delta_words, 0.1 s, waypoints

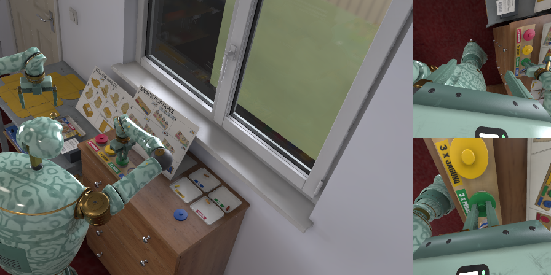R -184 1385 1378, 0 100 0, 73 0 69, 18. L -516 1073 1321, 0 100 0, 95 0 32, 110. Base. Camera 2404, 10 65 75, 99 -16 0

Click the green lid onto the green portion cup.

R right 1 down 1 tipaway 0 close 8 L right 1 away 1 tipaway 0 B500500500
